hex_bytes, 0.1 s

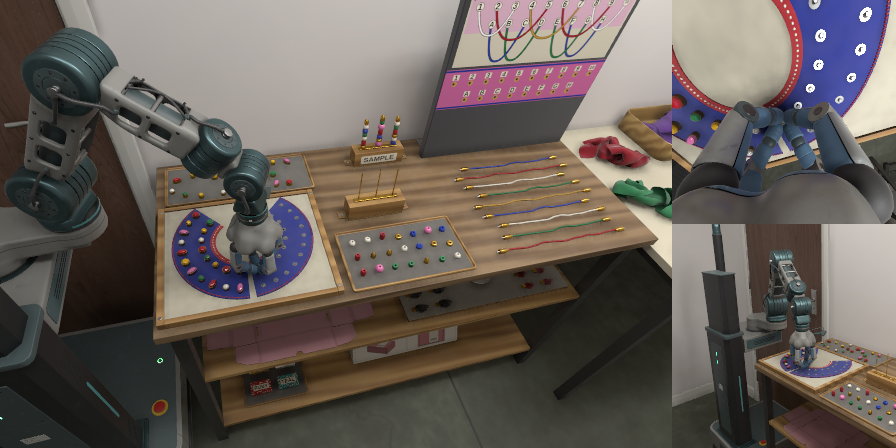R -117 750 546, 1 100 1, 62 0 -79, 5, tips 0 -13 156, 11 0 156, 0 11 155, -14 0 157. Base. Camera 787, 5 74 67, 100 -7 0

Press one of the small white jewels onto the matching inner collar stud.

8087FB7A0800800800FFF8007E680981980080D80082580B7C880081B800800800
